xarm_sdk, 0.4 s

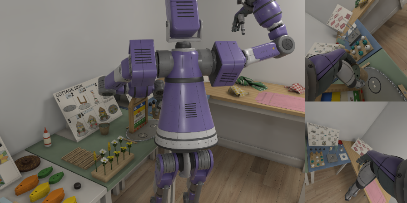R 301 -383 588, 0 0 -100, 100 0 0, 96, tips 15 -12 123, 21 106 124, 4 106 125, -13 107 122. L 381 46 96, 11 26 -96, -87 50 3, 51, tips 19 -13 125, 21 -78 126, 4 -81 125, -13 -75 121. Base. Camera -1110 312 799, 91 -14 -39, -15 -99 0
right.set_servo_cartesian([300.9, -383.3, 588.3, 180.0, 0.0, 90.0])
right.set_gripper_position(850)
right.move_thumb(15.0, -12.0, 123.1)
right.move_index(21.1, 105.7, 124.2)
right.move_middle(4.0, 106.3, 125.3)
right.move_ring(-12.5, 106.7, 121.6)
left.set_servo_cartesian([381.0, 46.3, 96.2, 178.0, 16.2, -120.5])
left.set_gripper_position(453)
left.move_thumb(19.5, -13.1, 124.7)
left.move_index(21.2, -77.9, 125.6)
left.move_middle(3.6, -80.7, 124.9)
left.move_ring(-12.7, -75.1, 121.4)
base.move(0.0, 0.0, 0.0)

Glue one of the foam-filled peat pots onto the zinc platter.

right.set_servo_cartesian([300.9, -383.2, 588.1, 180.0, 0.0, 90.0])
left.set_servo_cartesian([359.0, 62.5, 63.9, 180.3, 10.1, -115.1])
left.set_gripper_position(324)
left.move_thumb(16.2, -31.4, 122.4)
left.move_index(20.8, -74.7, 125.4)
left.move_middle(3.8, -76.6, 124.1)
left.move_ring(-11.3, -65.1, 119.6)
base.move(0.0, -0.1, 0.0)
